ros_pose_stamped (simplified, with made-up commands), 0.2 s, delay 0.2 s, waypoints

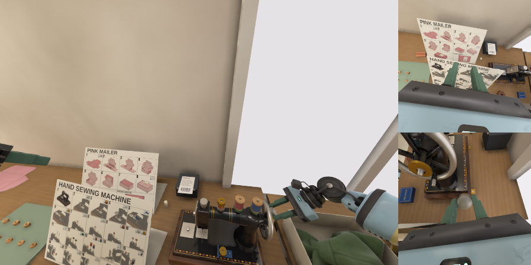R 451 -294 946, 9 70 -71, 99 1 13, 34. L 374 413 1255, 67 -16 -73, -23 -97 0, 30. Base. Camera 115 1 1464, 89 2 -45, 2 -100 0
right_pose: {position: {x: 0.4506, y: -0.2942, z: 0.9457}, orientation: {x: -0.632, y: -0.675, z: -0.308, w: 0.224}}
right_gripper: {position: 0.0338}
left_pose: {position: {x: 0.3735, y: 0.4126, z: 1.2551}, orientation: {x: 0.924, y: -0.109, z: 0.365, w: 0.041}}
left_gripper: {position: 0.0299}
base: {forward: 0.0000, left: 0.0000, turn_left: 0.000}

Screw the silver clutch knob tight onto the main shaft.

right_pose: {position: {x: 0.4248, y: -0.2967, z: 0.9613}, orientation: {x: -0.617, y: -0.630, z: -0.373, w: 0.288}}
right_gripper: {position: 0.0239}
left_pose: {position: {x: 0.3744, y: 0.4131, z: 1.2553}, orientation: {x: 0.924, y: -0.109, z: 0.365, w: 0.041}}
base: {forward: 0.0001, left: 0.0001, turn_left: 0.001}
